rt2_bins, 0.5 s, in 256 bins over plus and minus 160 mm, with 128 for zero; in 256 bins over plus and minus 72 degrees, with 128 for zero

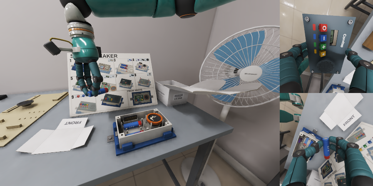R 476 -162 150, -9 5 -99, 99 11 -8, 13, tips 0 -16 145, 12 14 146, -12 14 146. L 336 269 136, 0 1 -100, 99 -17 0, 97, tips 0 59 145, 12 -56 147, -12 -56 147. Base. Head -46 22. Camera 173 -67 254, 64 -67 -37, -72 -69 0

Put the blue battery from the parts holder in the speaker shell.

0 50 95 100 132 136 79 254 128 128 128 128 128 128 128 128 128 128 128 128 128 128 128 89 128 128 128 128 128 128 128 128 128 128 128 128 128 128
